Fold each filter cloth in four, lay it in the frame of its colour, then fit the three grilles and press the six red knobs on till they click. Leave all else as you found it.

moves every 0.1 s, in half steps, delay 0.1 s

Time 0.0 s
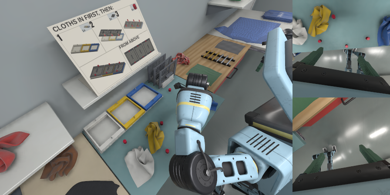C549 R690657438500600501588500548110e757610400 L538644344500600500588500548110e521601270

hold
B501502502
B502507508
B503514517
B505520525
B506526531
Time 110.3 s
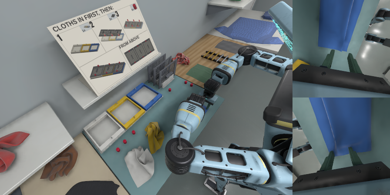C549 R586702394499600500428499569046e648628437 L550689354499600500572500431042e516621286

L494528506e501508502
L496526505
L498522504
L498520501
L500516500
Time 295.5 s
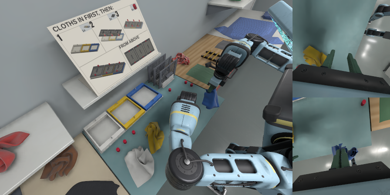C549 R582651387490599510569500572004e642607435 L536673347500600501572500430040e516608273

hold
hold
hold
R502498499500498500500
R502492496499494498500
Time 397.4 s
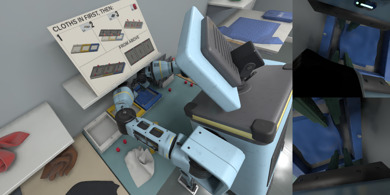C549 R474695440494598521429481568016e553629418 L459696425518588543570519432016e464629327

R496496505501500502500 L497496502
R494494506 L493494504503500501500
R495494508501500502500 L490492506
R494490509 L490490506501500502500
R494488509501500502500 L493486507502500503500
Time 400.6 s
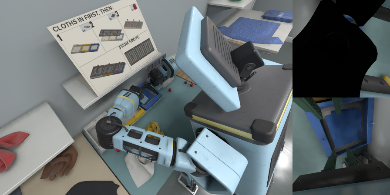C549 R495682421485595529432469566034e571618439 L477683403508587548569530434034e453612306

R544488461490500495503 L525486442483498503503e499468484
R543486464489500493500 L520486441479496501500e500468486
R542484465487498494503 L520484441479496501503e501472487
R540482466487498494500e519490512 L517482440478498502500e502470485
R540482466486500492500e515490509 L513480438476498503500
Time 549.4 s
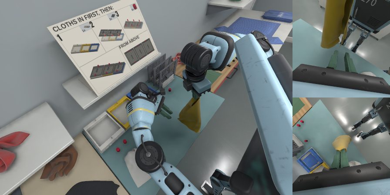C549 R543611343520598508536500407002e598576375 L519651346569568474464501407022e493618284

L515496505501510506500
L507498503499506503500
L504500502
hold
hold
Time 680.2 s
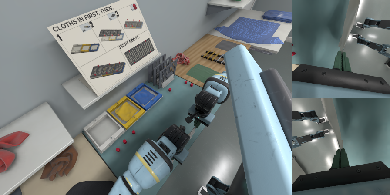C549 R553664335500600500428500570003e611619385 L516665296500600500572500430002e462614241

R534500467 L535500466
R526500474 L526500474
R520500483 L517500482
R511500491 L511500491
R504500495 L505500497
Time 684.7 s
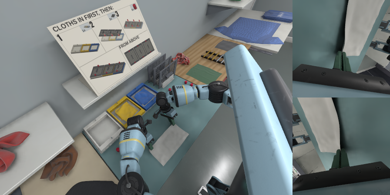C549 R525699358534588468436547561003e582637370 L488700320533589468564454439002e476635262

R499500503 L497500502
hold
hold
hold
R500500500500500500514 L500500500500500500514
hold
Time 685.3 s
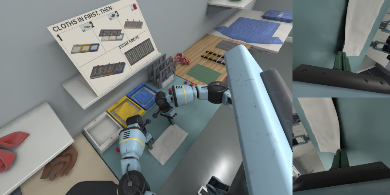C549 R525699359534588468436547561003e582637370 L488700320533589468564453438002e476635262

hold
hold
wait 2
R498500501
L498498501
R497494502 L497496502501500502500
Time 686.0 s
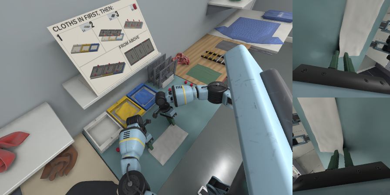C549 R525699359534588468436547561017e582637370 L488700320533588468564453438016e476635262

R493490504501500502500 L494492506
R491486508503502505500 L492486510504500502500
R489482509504502507503 L490482511505500504503
R491478508506504506500 L489478512508502505500
R494478501507508507505 L491478512510506505506e491476496
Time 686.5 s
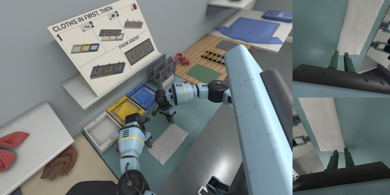C549 R523695361530590470436543563020e582635370 L486696322531590470565457437019e476633263

R501476490509514511500 L493478511513510506500
R509476480510518515506 L496478509515516505506
R516478473511522517500 L499476510518520506500
R520478471511524517506e556486529 L501476509520520506506
R519476469510526515500 L503478508520522506500
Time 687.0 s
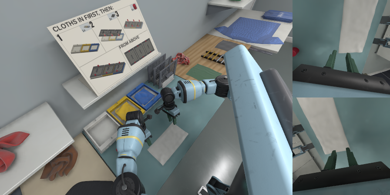C549 R525689356514596475442528577037e592632377 L484690325522595480557471423036e473628260

R518476468510528515504 L503478508519524504504
R517482466511528514500 L505482508515524502500
R514484465510528513500 L507484512515524502500
R508488464508530509500 L514490510513528499500
R506494464507532507500 L518494510511530498503
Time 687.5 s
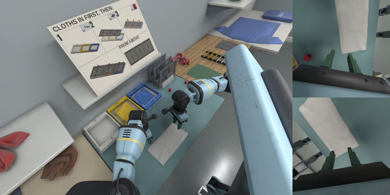C549 R529684347495599484462513592041e604629382 L486685328516598492538486409040e470625256

R503496463506532506500 L519498512510530496500
R503498463506532506504 L522498512508532495500
R503498460508532505500 L524498511507532496500
R503498460508532505500e483496496 L524498511508532497500
R503498463506532506500 L522498512508532497500
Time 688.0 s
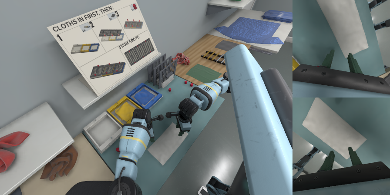C549 R530683337486599494491505599045e604630382 L492684331517598495509493401043e471626257

R502498466506532506500 L522500512507532496503e506496510
R499502468505534504500 L522502512507532496500
R496504472504534502500 L521504511505532497500
R492508476504532502500 L520508509502532496500
R489512483504532502500 L518512510501532497500
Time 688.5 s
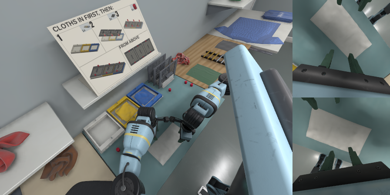C549 R530683327481598504525501597045e596632378 L498684334519598495475500403046e474626261

R487516487501534502500 L518514510499532498500
R487516487501534502500 L518516510499534498500
R485516488501534502500e471510483 L517516508499534498500
R484516486501532502500 L517514508499532498500
R485514488501530502500 L517514508499530498500
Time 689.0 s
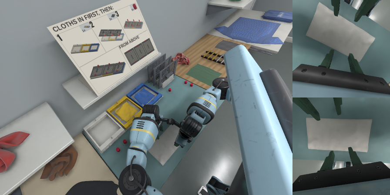C549 R526687324482598511552500585045e590635375 L503688337518598489449499414046e478628266

R488512489501530502500 L515512509501530497500
R491510489501524502500 L511510507501524497500
R493506493500516500500 L508508505500516500500e511496510
R496504498500508500500 L504504502500508500500
R499502498 L503500501
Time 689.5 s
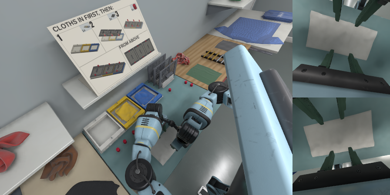C549 R523690322484598515569500572045e584638371 L506691339516597485431500428046e483629271

R501502497500500500500 L502502499500500500500
hold
R500500500
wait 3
R500502500 L500502500
R500506500 L499506503
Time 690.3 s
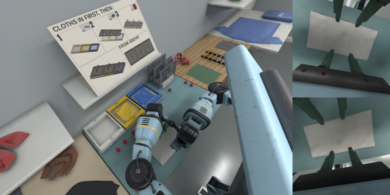C549 R524690321484598515569500572045e584638370 L506691338516597485431500428046e483629271

R500512500500500500503 L499512503
R499520498 L502518503500502500500
R499526498 L502524503
R499526498503500501500 L500526504
R498524501 L500526504
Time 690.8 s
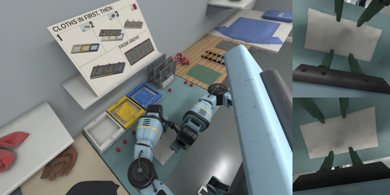C549 R523696321484597516569500572048e584641370 L506697339516597484430500428046e485632272

R500520500 L501522502
R500516500 L500518500
R500512500 L500512500
R500508500 L500508500
R500504500 L500504500
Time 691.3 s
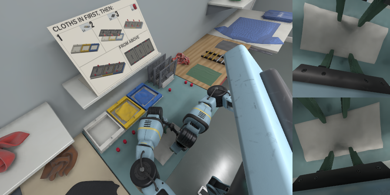C549 R523700321484597516569500572048e584644369 L506701340516597484430500428046e486634273

hold
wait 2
R500502500 L500502500
L500504500
R498504501 L500504500
R498504501 L500504500
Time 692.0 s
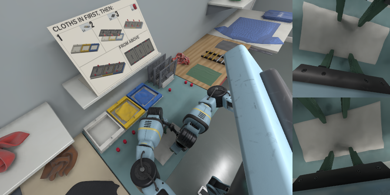C549 R523700321484597516570500572048e585644369 L507702340516597484430500428046e486635273

R500506500 L502506499
L502506499
R498504501 L502506499
R498504501 L500506500
L500506500
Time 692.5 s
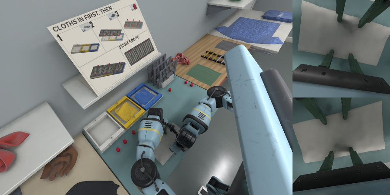C549 R523701321484597516570500572048e585644369 L507703339516597485430500428046e486636273

R501504502
hold
R500506500
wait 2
R501506502500500500494 L499506498498500501496
hold
R501504502
hold
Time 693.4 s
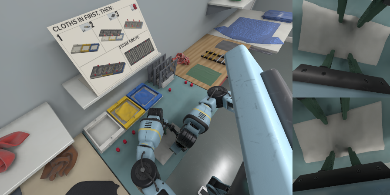C549 R523701321483597516570500572042e585645369 L507703339516598485430500428042e486636273

R500504500499500498494 L499504498500500500493
hold
R500506500
L499506498
R500504500502500499494 L499506498497500499494
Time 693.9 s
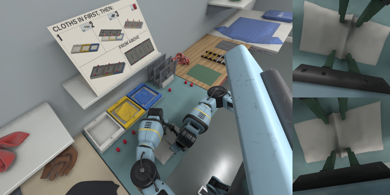C549 R523701321483597516570500572036e585645369 L507703339516598485430501428035e486636272

hold
hold
hold
R501506502500500500494 L500506500498500501494
hold
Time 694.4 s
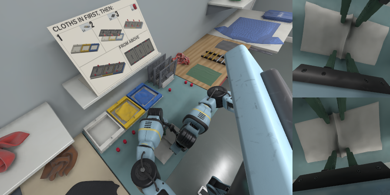C549 R523701321484597516570500572025e585645369 L507703339517597484430500428024e486636273

R501504502
L499506498500500500500
R501506502499500498494 L499506498500500500494
hold
R500504500500500500493 L500506500498500501494
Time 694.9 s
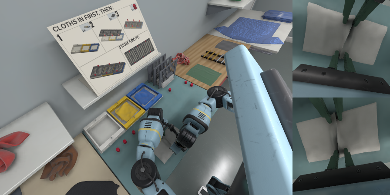C549 R523701321484597516570500572019e585645369 L507703339516597484430500428018e486636273

hold
R500506500500500500496 L499506498500500500495
hold
R500506500500500500495 L499506498500500500495
R501504502500500500495
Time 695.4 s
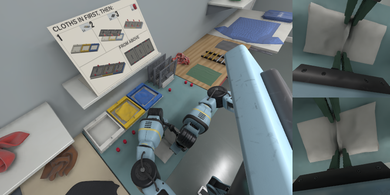C549 R523701321483597516570500572009e585645369 L507703339516597484430500428004e486636273

R501504502499500498495 L500506500
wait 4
R500502500 L499504498
R500500500 L500500500
R500498500 L500498500
R500494500 L500492500
